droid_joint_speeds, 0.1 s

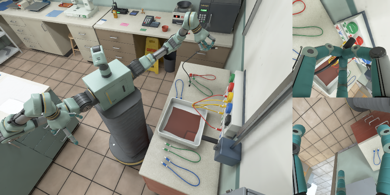R joints 165 69 -109 123 -108 160 117, 218 -344 441, 0 0 -100, 57 82 0, 142, tips 0 -82 147, 71 41 147, -71 41 147. L joints 145 88 -85 99 147 -162 -80, 330 633 472, 54 32 -78, 68 39 63, 1, tips 0 10 131, 8 0 135, -8 0 135. Torso joints 434. Base. Camera 768 -232 1132, -50 35 -79, 65 76 -8

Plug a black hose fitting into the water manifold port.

[0.00, 0.00, 0.00, 0.00, 0.00, 0.00, 0.00, 0.00, 0.000, 0.000, 0.000, 0.000, 0.000, 0.000, 0.000, 0.000, 0.000, -0.08, 0.39, -0.22, 0.65, -0.45, 1.41, -1.44, 0.99, 0.000, 0.000, 0.000, 0.000, 0.000, 0.000, 0.000, 0.000, 0.000, 0.000, 0.000, 0.000, 0.00]
